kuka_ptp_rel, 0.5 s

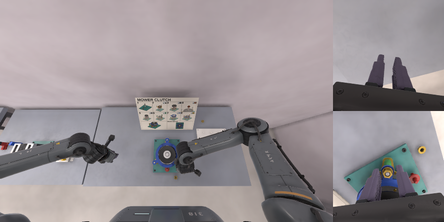R joints 60 22 -115 120 -72 -43 117, 189 -90 107, 0 0 -100, -95 32 0, 32. L joints 75 73 -120 130 -56 -31 -72, 239 326 158, 0 0 -100, -50 -87 0, 20. Torso joints 643. Base. Head 0 67. Camera 218 0 901, 39 0 -92, 0 -100 0

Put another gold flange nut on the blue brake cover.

R: PTP_REL {A1 4.62, A2 -7.82, A3 -6.25, A4 4.95, A5 -1.15, A6 0.72, A7 -20.73}
L: PTP_REL {A1 0.18, A2 0.15, A3 0.07, A4 0.24, A5 -0.30, A6 0.07, A7 0.18}
SET_torso({t1 -1.6})
